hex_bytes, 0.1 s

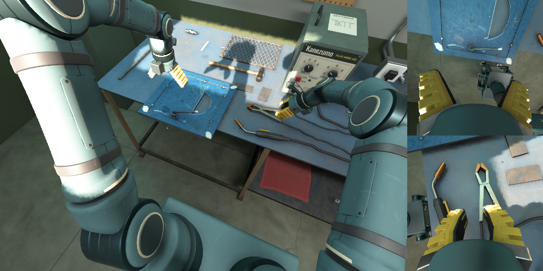R 335 619 541, -45 85 28, 46 -4 89, 31. L -128 466 550, 0 100 0, 91 0 -41, 87. Camera 1570, 0 83 55, 100 0 0

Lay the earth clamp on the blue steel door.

7EB82F8457C481F892A8B800800800800800800009
